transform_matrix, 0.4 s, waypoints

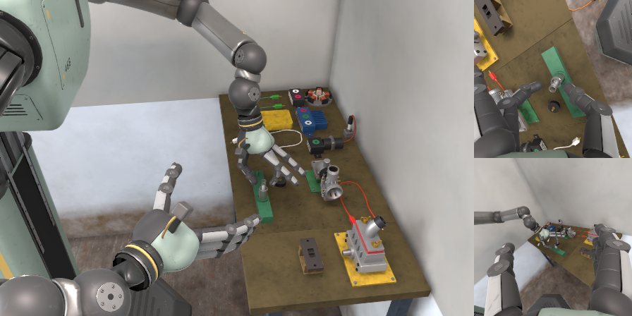R 384 -281 1081, 54 83 -14, 76 -55 -35, 126, tips 0 -75 145, 23 74 147, 0 74 147, -23 74 147. L 498 76 797, 19 -27 -94, -85 44 -30, 34, tips 0 27 145, 23 -103 129, 0 -25 147, -23 -103 129. Camera 419 -775 1575, 1 77 -64, 100 -2 -1
right matrix: 0.362 0.761 0.538 0.384 -0.083 -0.549 0.832 -0.281 0.928 -0.346 -0.136 1.081; gripper: 0.126; thumb: 0.000 -0.075 0.145; index: 0.023 0.074 0.147; middle: 0.000 0.074 0.147; ring: -0.023 0.074 0.147
left matrix: -0.494 -0.848 0.193 0.498 -0.857 0.437 -0.272 0.076 0.146 -0.300 -0.943 0.797; gripper: 0.034; thumb: 0.000 0.027 0.145; index: 0.023 -0.103 0.129; middle: 0.000 -0.025 0.147; ring: -0.023 -0.103 0.129

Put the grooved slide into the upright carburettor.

right matrix: 0.362 0.761 0.538 0.384 -0.082 -0.549 0.832 -0.281 0.929 -0.345 -0.137 1.081
left matrix: -0.814 -0.579 0.053 0.497 -0.581 0.807 -0.107 0.074 0.019 -0.118 -0.993 0.795; index: 0.023 -0.102 0.129; ring: -0.023 -0.102 0.129
